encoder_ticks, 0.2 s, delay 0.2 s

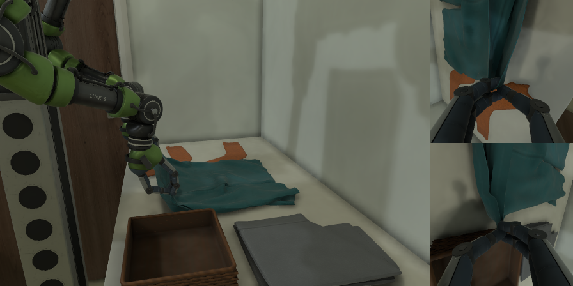R joints -32 -39 109 4 -79 29, 217 -170 104, 50 -1 -87, 87 3 50, 0, tips 0 -2 140, 12 3 143, -12 6 144. L joints -26 -41 109 4 -75 25, 217 182 104, 53 0 -85, -85 0 -53, 0, tips 0 2 141, 12 -7 145, -12 -2 143. Torso joints 839. Base. Camera 104 -965 469, 28 92 -28, 95 -30 -3
1686,1607,3285,2095,1145,2382,0,0,-2,140,12,3,143,-12,6,144,1754,1585,3288,2089,1189,2328,0,0,2,141,12,-7,145,-12,-2,143,839,0,0,2048

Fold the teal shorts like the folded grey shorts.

1718,1599,3295,2089,1141,2351,0,0,10,133,12,-7,138,-12,-8,137,1795,1577,3298,2083,1184,2290,0,0,-12,133,12,9,137,-12,9,138,839,0,0,2048
